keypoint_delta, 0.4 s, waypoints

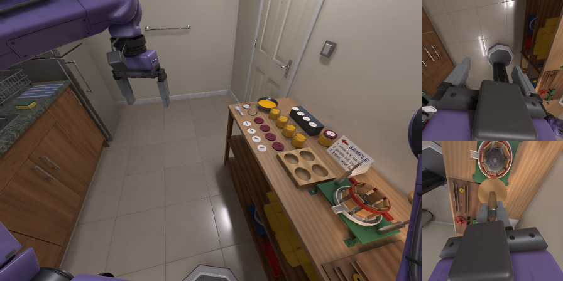R 638 357 179, 0 100 -1, 82 0 57, 21. L -178 225 385, 0 100 0, 99 0 -11, 94. Base. Camera 708, 0 71 70, 100 0 0

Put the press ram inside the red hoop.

R476594580520500510481500492 L500500500500501501500501501 B500500500
